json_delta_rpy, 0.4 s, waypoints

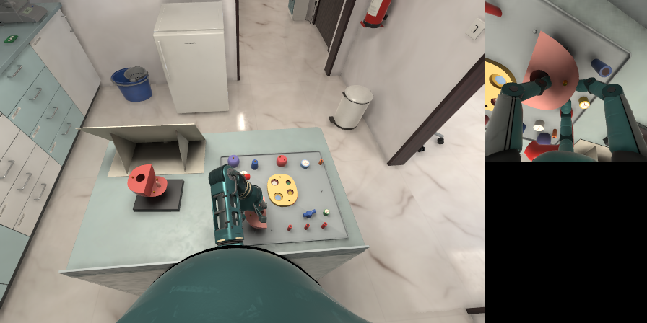R 442 -51 930, 0 0 -100, 8 100 0, 36, tips 0 -33 153, 20 11 149, -20 12 150. Base. Head -5 54. Camera 103 -6 1722, 58 -5 -81, -9 -100 0

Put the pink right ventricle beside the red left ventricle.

{"arm": {"position": {"x": -0.2, "y": 0.1, "z": 16.5}, "grip": 0.14, "thumb": {"thumb_x": 0.0, "thumb_y": 31.3, "thumb_z": -14.2}, "index": {"index_x": -17.1, "index_y": -17.1, "index_z": -11.1}, "middle": {"middle_x": 19.0, "middle_y": -18.5, "middle_z": -13.0}}, "base": {"forward": -0.1, "left": 0.0, "turn_left": 0.0}, "head": {"pan": 0.1, "tilt": 0.0}}
